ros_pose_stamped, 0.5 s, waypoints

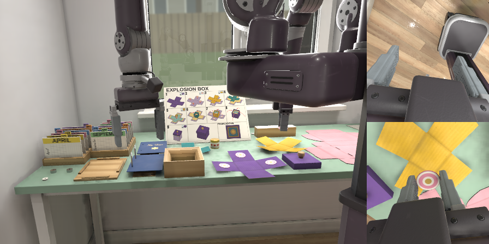R 393 -298 103, 9 -8 -99, 77 -62 12, 39. L 232 381 207, 0 0 -100, 0 -100 0, 94. Base. Camera -323 535 375, 87 -43 -23, -45 -89 -3
right_pose: {position: {x: 0.3933, y: -0.2978, z: 0.1033}, orientation: {x: 0.900, y: 0.431, z: 0.024, w: 0.056}}
right_gripper: {position: 0.0387}
left_pose: {position: {x: 0.2317, y: 0.3811, z: 0.2067}, orientation: {x: -1.000, y: 0.000, z: 0.001, w: 0.001}}
left_gripper: {position: 0.0940}
base: {forward: 0.0000, left: 0.0000, turn_left: 0.000}

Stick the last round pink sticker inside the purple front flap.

right_pose: {position: {x: 0.3015, y: -0.1248, z: 0.1028}, orientation: {x: 0.901, y: 0.433, z: 0.007, w: 0.019}}
right_gripper: {position: 0.0352}
left_pose: {position: {x: 0.2314, y: 0.3814, z: 0.2063}, orientation: {x: -1.000, y: 0.000, z: 0.001, w: 0.000}}
